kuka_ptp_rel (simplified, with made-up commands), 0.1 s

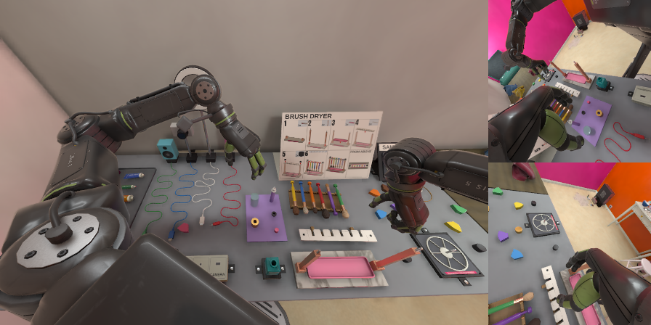R joints 104 32 -115 94 -88 96 -8, 488 -214 185, 15 15 -98, -34 -92 -19, 56, tips 15 11 125, 24 82 125, 6 82 126, -9 40 66, -21 39 60. L joints 75 66 -62 117 116 -78 -42, 366 199 282, 1 0 -100, 4 100 0, 70, tips 15 -4 124, 24 -89 125, 7 -90 125, -10 -40 66, -22 -39 59. Torso joints 448. Base. Head 29 46. Camera 94 40 638, 60 34 -73, 49 -87 0

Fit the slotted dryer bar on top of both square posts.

R: PTP_REL {A1 -1.43, A2 -1.97, A3 -0.26, A4 -2.55, A5 2.30, A6 0.46, A7 2.78}
R: GRIP(56.2)
L: GRIP(70.3)
